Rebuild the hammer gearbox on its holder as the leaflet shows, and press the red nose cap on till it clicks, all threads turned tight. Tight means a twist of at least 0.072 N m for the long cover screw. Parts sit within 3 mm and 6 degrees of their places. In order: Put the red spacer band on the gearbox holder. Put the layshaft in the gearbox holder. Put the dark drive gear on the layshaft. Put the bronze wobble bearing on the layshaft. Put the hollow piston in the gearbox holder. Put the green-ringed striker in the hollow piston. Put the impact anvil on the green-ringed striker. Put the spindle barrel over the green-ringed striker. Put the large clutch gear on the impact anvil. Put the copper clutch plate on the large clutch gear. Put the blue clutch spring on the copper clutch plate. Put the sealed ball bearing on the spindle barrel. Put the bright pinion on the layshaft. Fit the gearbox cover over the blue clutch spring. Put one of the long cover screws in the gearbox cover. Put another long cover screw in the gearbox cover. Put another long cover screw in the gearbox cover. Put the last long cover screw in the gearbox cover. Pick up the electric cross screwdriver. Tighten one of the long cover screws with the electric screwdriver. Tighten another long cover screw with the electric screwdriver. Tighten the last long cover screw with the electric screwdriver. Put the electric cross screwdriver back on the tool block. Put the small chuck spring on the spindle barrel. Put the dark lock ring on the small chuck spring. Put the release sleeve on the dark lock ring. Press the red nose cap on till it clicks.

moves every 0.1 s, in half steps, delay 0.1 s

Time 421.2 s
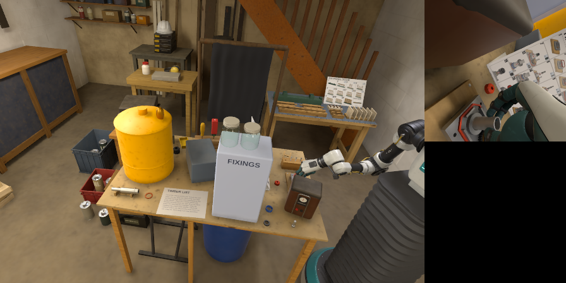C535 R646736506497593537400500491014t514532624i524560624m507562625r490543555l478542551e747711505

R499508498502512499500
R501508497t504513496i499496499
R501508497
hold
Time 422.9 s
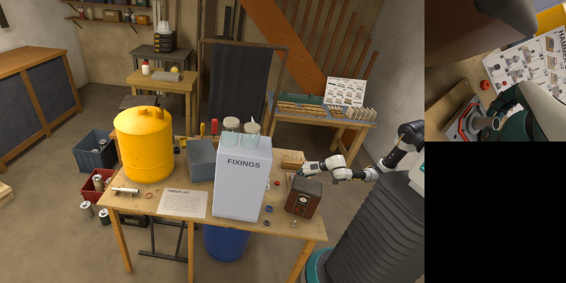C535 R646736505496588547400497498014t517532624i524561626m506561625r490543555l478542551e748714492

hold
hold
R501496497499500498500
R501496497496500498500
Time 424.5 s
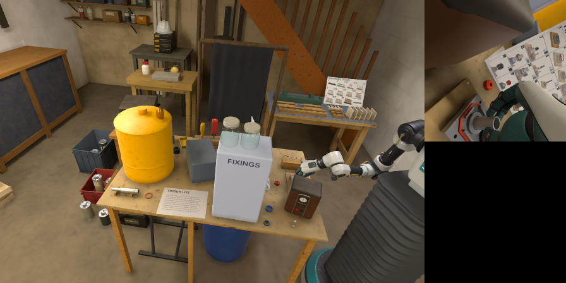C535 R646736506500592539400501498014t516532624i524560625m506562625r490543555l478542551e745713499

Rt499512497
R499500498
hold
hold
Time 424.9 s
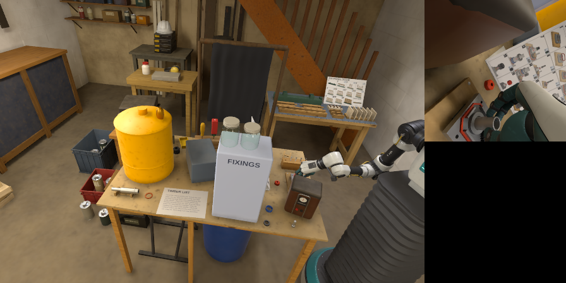C535 R646737506500592539400501498014t515531624i524560625m506562625r490543555l478542551e745713499

hold
Rt500507498i499497499m500497499
Rt501500500i500501500m500499500
Rt500498500i500502500m500502500
Rt500496500i500504500m500504500
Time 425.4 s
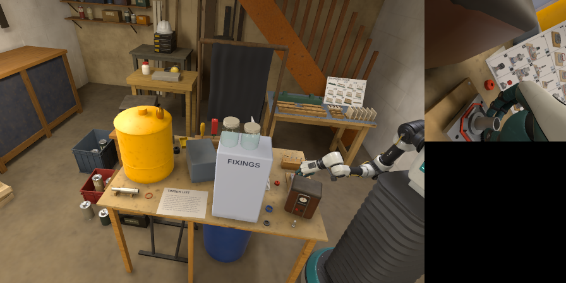C535 R646737506500592539400501498017t515530625i524561625m506562625r490543555l478542551e745713499

Rt500492500i500509500m500509500r500499502l500499501
Rt500494500m500507500r501496503l501497503
Rm500504500r500499505l500499504
Rr500499504l500499503
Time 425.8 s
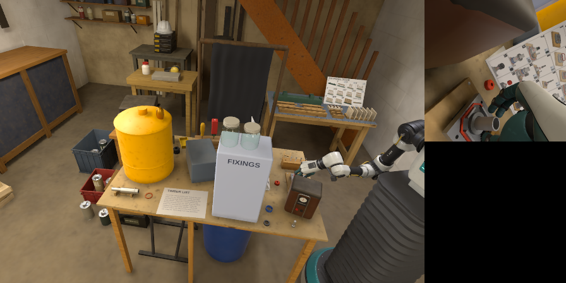C535 R646737506500592539400501498032t515523625i524569625m506571625r490541558l478540553e745713499

R501486497r500500506l501499506
R501462497r500499505
R493436497499498498500r500500504
R485416495497494499500r500500502
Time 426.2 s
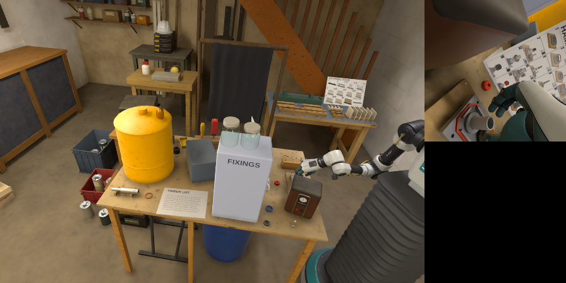C535 R646732506500592539400501498033t515523625i524570625m506571625r490540565l479539559e744713500

R465414488496488498500
R438422479493484497500
R418428472492480495500
R413432471491478496500
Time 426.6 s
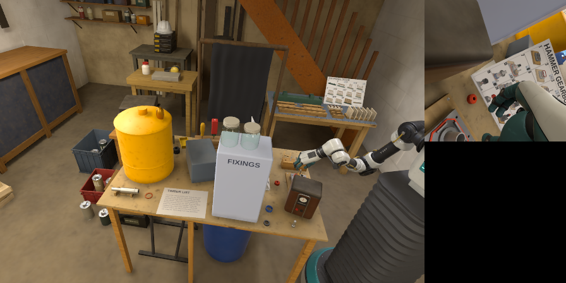C535 R637716503498593535401502488033t515523625i524570625m506571625r490540566l479539559e730711504

R415432471491478496500
R415432471491480496500
R415432471491480496500
R416432473491478496500
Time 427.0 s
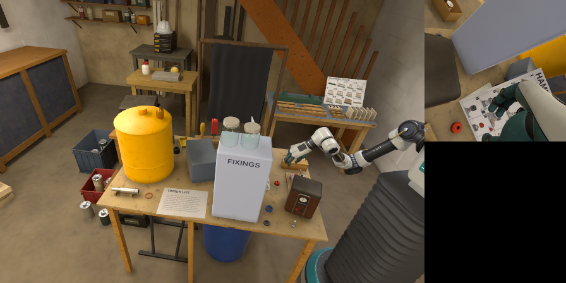C535 R619703497497596529404505473033t515523625i524570625m506571625r490540566l479539559e706705499

R419426485491476496500
R427424506488472496500
R449428540488470496500
R480438572488470496500
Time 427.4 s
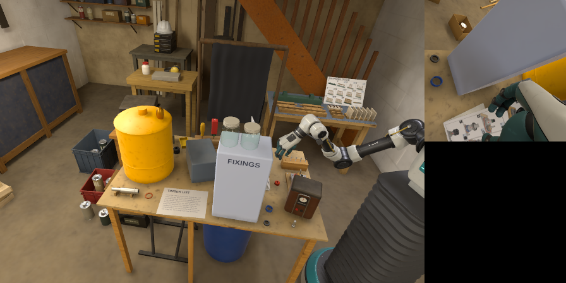C535 R602688496496598521411506455033t515523625i524570625m506571625r490540566l479539559e686693498

R508450595489474497500
R526462606489478497500
R534470603489478497500
R535472602491478496500
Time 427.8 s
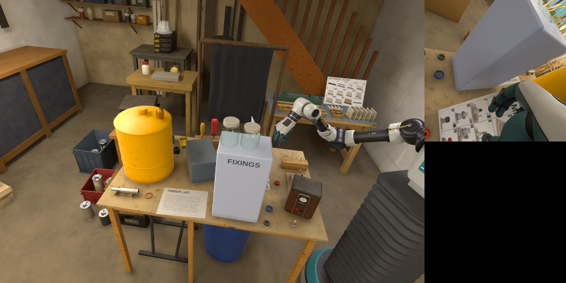C535 R603680515496599513421505439033t515523625i524570625m506571625r490540566l479539559e686677521

R534472603491480496500
R533472602491480496500
R533472602491480496500
R534472603492480495500
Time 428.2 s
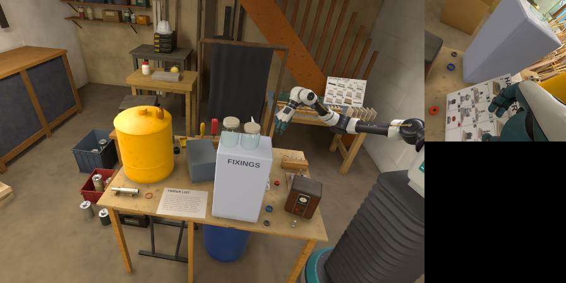C535 R609674537497600506431502428033t515523625i524570625m506571625r490540566l479539559e694663538

R530480589493482497500
R521496559493484497500
R512506532496488498500
R506504510
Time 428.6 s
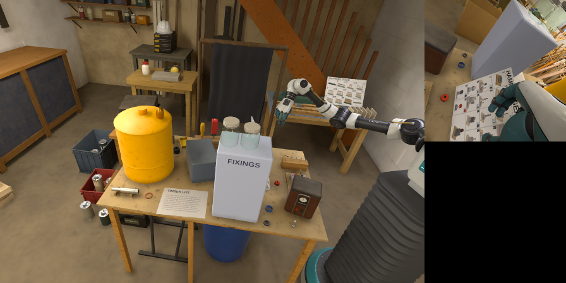C535 R614672554499600500441499419033t515523625i524570625m506571625r490540566l479539559e691654539

hold
hold
hold
hold
R507496496
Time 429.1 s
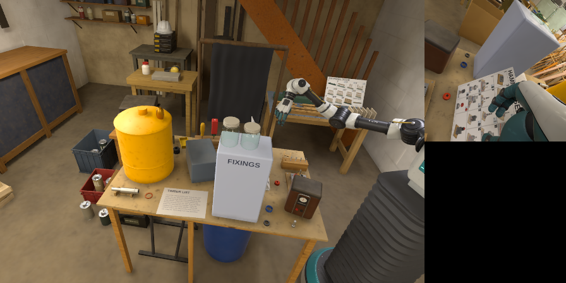C535 R614673554500600500442500419033t515523625i524570625m506571625r490540566l479539559e689653538

R509496495
hold
hold
hold
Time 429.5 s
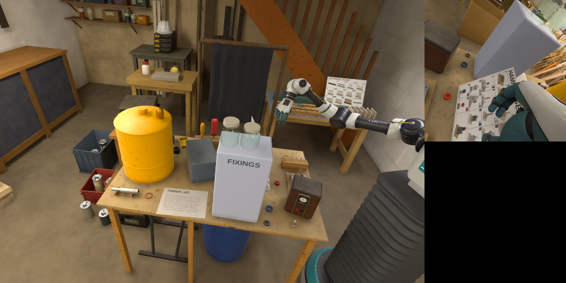C535 R615673554500600500442500419033t515523625i524570625m506571625r490540566l479539559e690654539

hold
Rt500495501i499507502m500494497
Rt500484502i496519502m499479483
Rt500472500i496529500m499476467
Rt500471497i493527496m500482459
Ri494516496m501493472
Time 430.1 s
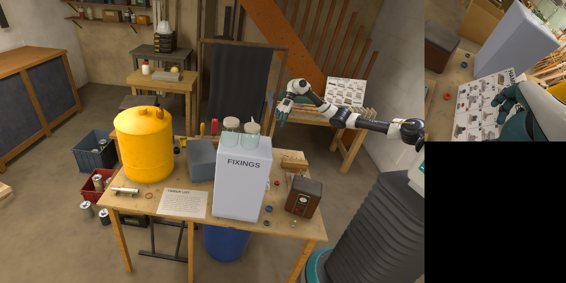C535 R615673554500600500442500419048t515507627i521590628m505550607r490540566l479539559e690654539

Rm501498484
Rm500500493
Rm500500496
hold
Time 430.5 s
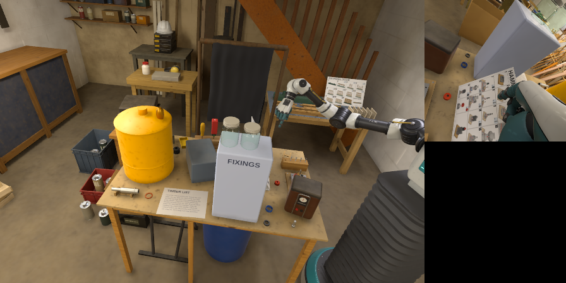C535 R615673554500600500442500419071t515488623i515606624m506543576r490540566l479539559e690654539

hold
B499499501
B498497502
B496495504
B494493506
